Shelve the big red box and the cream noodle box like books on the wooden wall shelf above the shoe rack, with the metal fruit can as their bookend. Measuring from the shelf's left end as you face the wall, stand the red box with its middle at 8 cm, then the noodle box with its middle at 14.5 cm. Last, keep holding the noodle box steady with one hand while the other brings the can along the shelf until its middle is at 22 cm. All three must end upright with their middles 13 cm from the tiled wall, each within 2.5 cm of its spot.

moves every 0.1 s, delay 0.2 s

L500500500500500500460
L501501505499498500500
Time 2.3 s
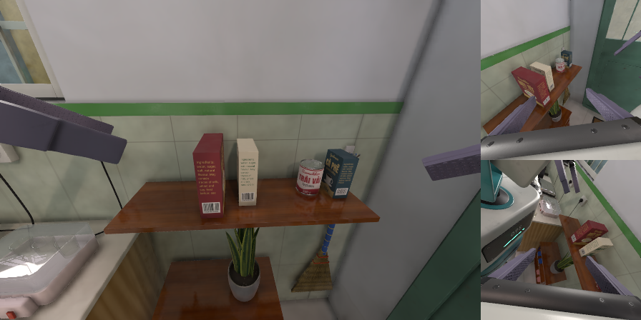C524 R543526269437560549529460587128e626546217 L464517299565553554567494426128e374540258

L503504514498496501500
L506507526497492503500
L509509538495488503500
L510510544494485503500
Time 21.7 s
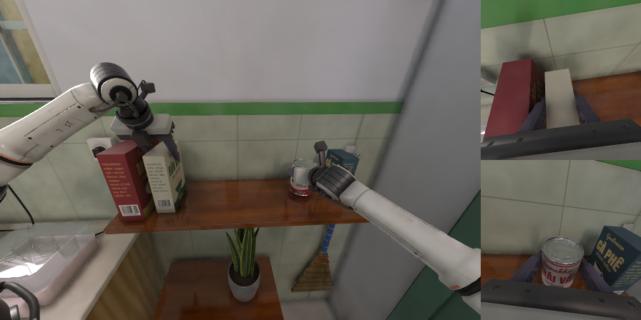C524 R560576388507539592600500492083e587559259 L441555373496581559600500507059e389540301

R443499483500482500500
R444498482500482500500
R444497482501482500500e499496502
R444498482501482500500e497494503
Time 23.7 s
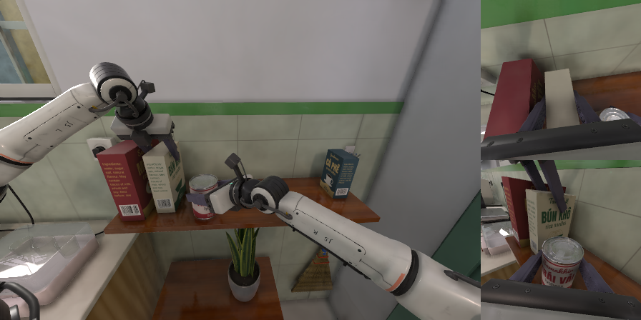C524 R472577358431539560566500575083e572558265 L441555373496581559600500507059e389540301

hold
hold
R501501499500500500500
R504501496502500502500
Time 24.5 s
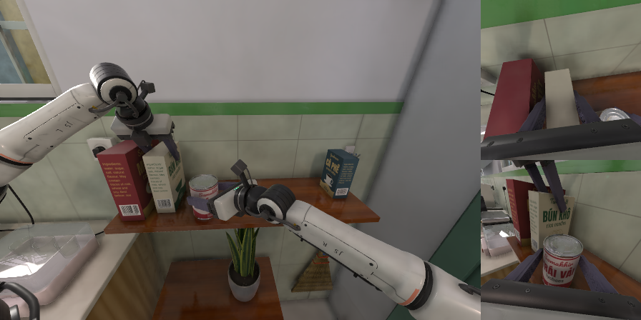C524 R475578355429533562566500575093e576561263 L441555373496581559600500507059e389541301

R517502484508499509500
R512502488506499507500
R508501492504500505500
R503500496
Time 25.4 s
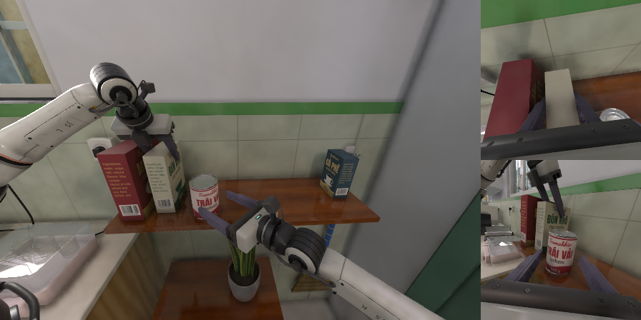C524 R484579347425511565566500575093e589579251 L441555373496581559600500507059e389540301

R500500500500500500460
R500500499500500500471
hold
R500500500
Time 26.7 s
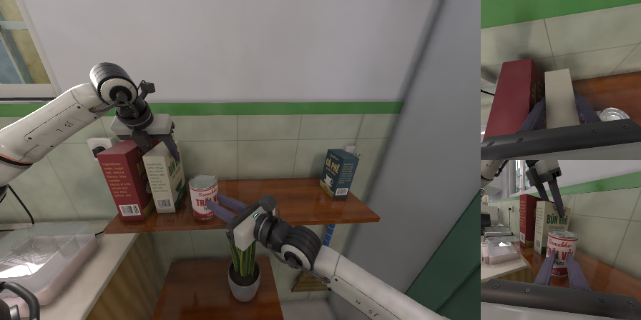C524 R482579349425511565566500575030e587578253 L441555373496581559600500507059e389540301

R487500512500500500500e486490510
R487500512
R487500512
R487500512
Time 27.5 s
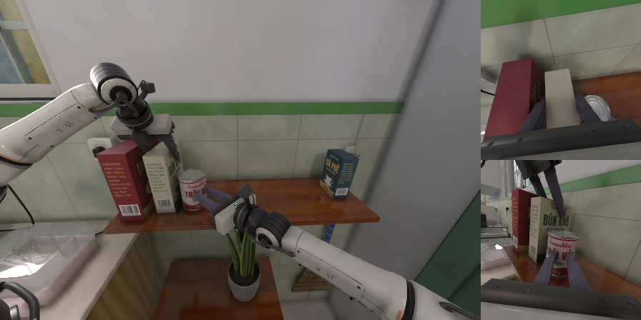C524 R470579359425510565566500575030e574567262 L441555373496581559600500507059e389540301

R498500503
hold
hold
R506499494 L500499500500500500495
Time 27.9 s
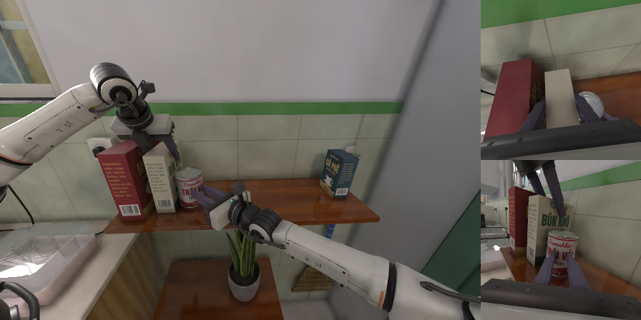C524 R467579361425510565566500575030e570561265 L441555373496581559600500507059e389540301

R512499489
R516498486
R516497485 L500501500500500500510
R515497487 L500501500500500500508
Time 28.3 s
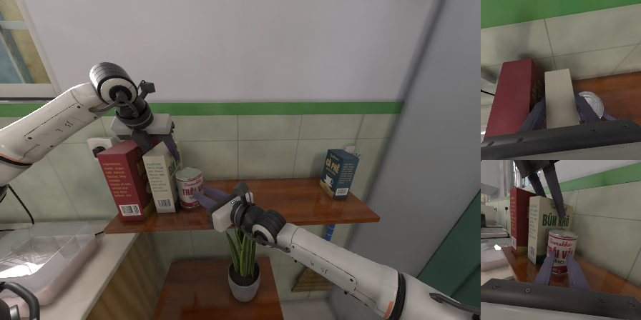C524 R470579359425511565566500575030e574567262 L441555373496581559600500507059e389540301

R512498490
R506499494
hold
hold
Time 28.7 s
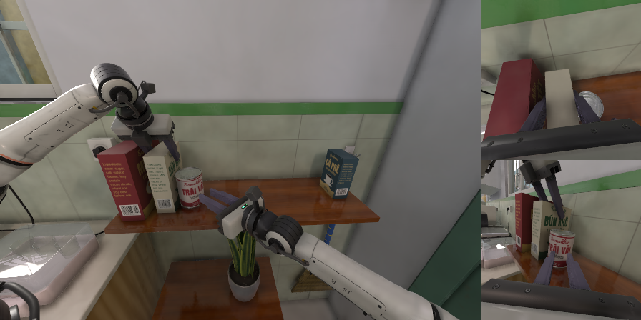C524 R477578354425511566566500575030e581574258 L441555373496580559600500507062e389540301

hold
hold
L500498499
L500489496
L500478493
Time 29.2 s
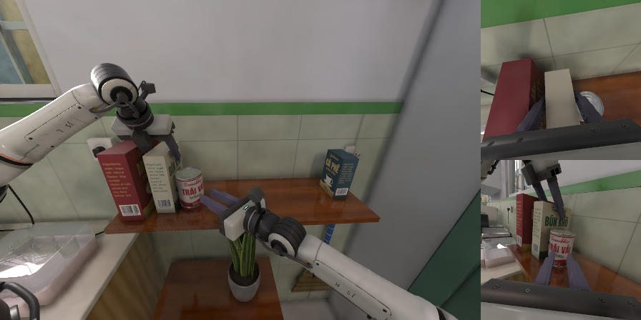C524 R477578353425511565566500575030e581575257 L441555373496581559600500507066e389540301

L501470490
L501464488e506479502
L501459487
L501457486
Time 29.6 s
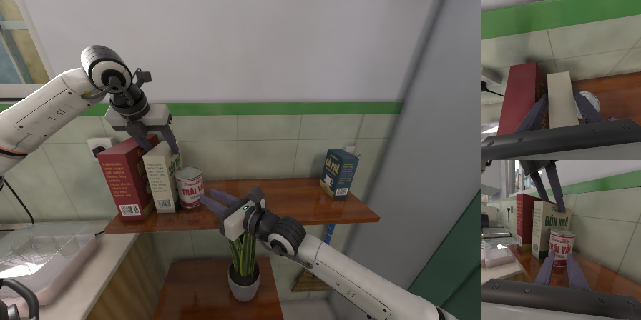C524 R477578353425511565566500575030e581575257 L442547370496581559600500507066e390535301

L500463488
L500475492
L500488497
hold
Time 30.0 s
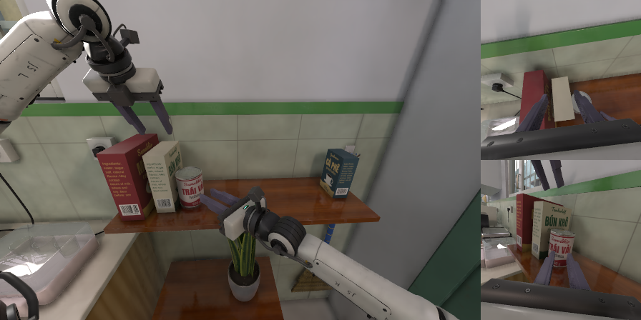C524 R477578353425510565566500575030e581575257 L442529365496581559600500507066e393524301

hold
hold
hold
hold
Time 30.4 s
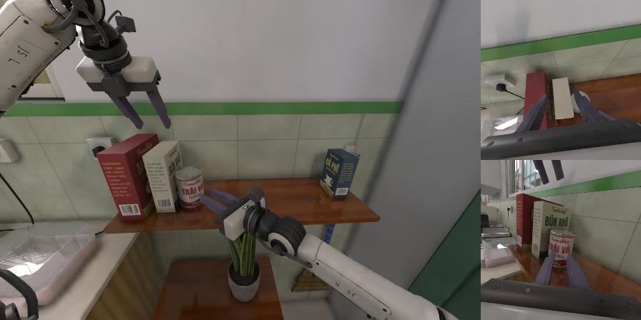C524 R477578353425511565566500575030e581575257 L442526364496581559600500507066e394522301

hold
hold
hold
hold
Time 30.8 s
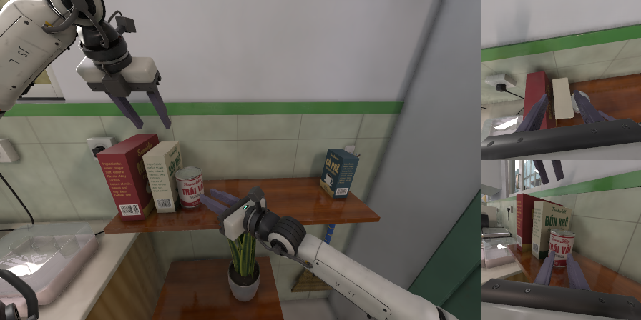C524 R477578353425511565566500575030e581575257 L442526364496581559600500507066e394522301

hold
hold
hold
hold
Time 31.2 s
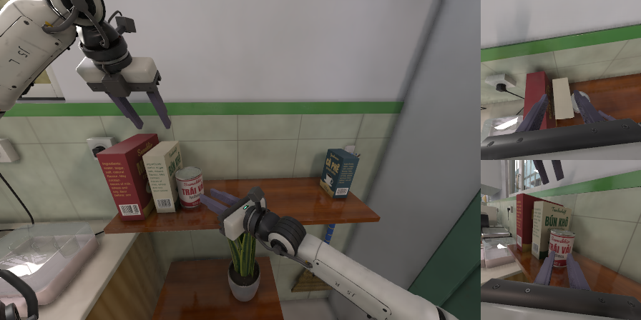C524 R477578353425511565566500575030e581575257 L442526364496581559600500507066e394522301

done
